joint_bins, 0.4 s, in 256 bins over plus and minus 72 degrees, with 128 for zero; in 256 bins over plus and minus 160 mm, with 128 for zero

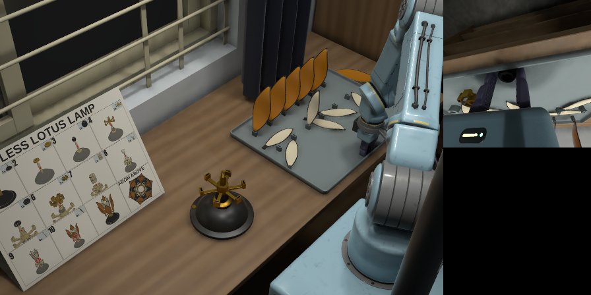R joints 62 59 9 109 -36 17 -31, 332 -390 18, 0 0 -100, -1 100 0, 36. Torso joints 532. Base. Camera -205 781 1139, 50 -54 -67, -73 -69 2

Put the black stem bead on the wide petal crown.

128 128 128 128 128 128 128 0 128 128 128 128
